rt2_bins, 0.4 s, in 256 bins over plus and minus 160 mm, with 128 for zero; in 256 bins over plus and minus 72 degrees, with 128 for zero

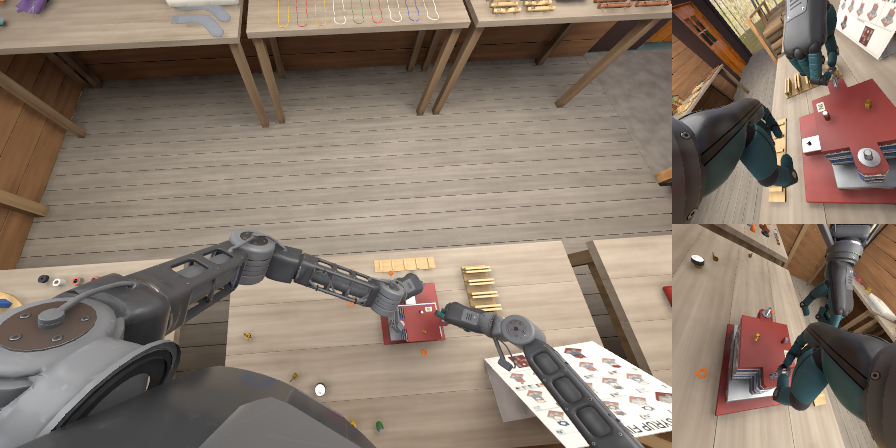R 340 -315 157, -2 -6 -100, 0 100 -6, 7, tips 17 30 106, 18 61 108, 7 44 67, -10 41 60. L 361 -156 156, 0 0 -100, -77 64 0, 18, tips 17 -24 107, 17 -70 108, 6 -43 74, -10 -40 66. Base. Camera 208 24 994, 30 15 -94, 44 -90 0

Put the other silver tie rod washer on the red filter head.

0 126 128 123 120 128 128 246 128 128 128 128 128 128 128 128 128 128 128 128 128 128 128 128 128 128 207 128 128 128 128 128 128 128 128 128 128 128 128 128 128 128
